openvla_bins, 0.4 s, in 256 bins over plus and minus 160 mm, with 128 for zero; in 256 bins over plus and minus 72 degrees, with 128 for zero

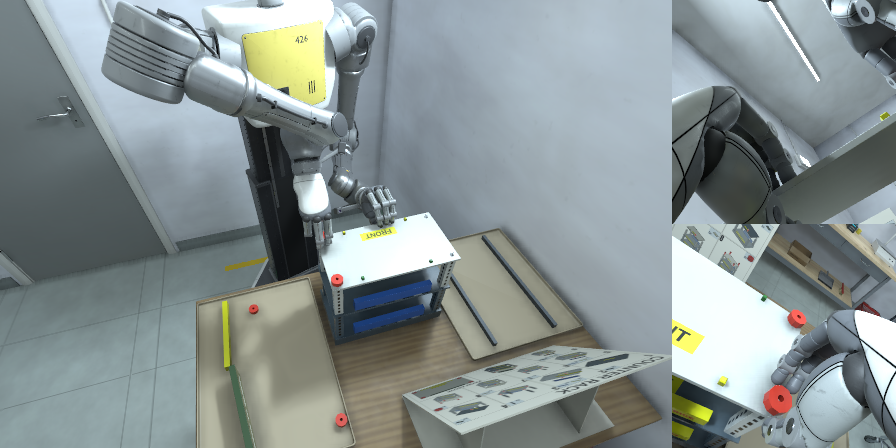R -33 23 821, 2 71 71, 17 70 -70, 32, tips 15 26 134, 25 75 136, 6 75 135, -11 44 71. L 116 1 845, 28 74 -61, 0 64 77, 25, tips 11 -2 133, 22 -42 120, 5 -43 116, -11 -42 115. Base. Camera 871, -2 -71 -71

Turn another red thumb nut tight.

128 128 128 128 128 128 60 128 132 128 128 123 128 128 125 128 128 128 128 128 128 128 128 128 128 60 128 128 128 128 128 128 128 128 128 128 129 126 128 128 128
